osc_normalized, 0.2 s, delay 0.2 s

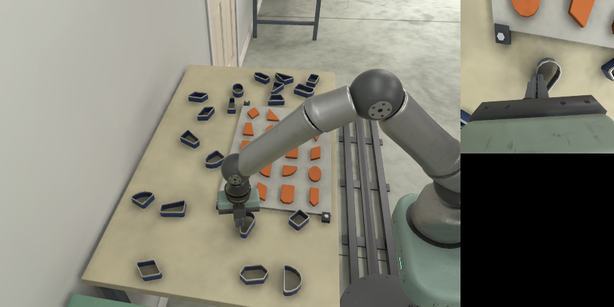R 582 69 31, 0 0 -100, -97 -24 0, 1. Base. Camera 449 691 915, 17 -70 -69, -98 -18 -5

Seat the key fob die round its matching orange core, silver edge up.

[0.008, -0.014, 0.114, 0.000, -0.002, 0.168, 1.00, 0.000, 0.000, 0.000]
